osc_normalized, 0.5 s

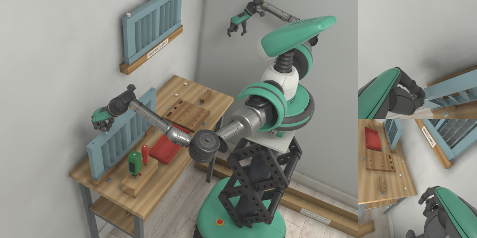R 401 -479 317, 1 0 -100, 70 71 0, 41, tips 16 9 116, 15 85 118, 6 43 74, -9 40 66, -21 39 59. L 543 526 300, 0 -1 -100, -97 -23 0, 0, tips 15 -39 124, 24 -49 125, 6 -52 125, -10 -41 62, -21 -40 56. Base. Camera -174 1272 1291, 34 -65 -68, -86 -50 6

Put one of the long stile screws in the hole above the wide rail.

[0.000, 0.000, 0.000, 0.000, 0.000, 0.000, 0.16, 0.000, 0.000, 0.000, 0.000, 0.000, 0.000, 0.000, 0.000, 0.000, 0.000, 0.000, 0.000, 0.000, 0.000, 0.000, 0.067, 0.287, -0.052, 0.013, -0.007, 0.044, 1.00, 0.000, 0.000, 0.000, 0.000, 0.000, 0.000, 0.000, 0.000, 0.000, 0.000, 0.000, 0.000, 0.000, 0.000, 0.000, 0.000, 0.000, 0.000]
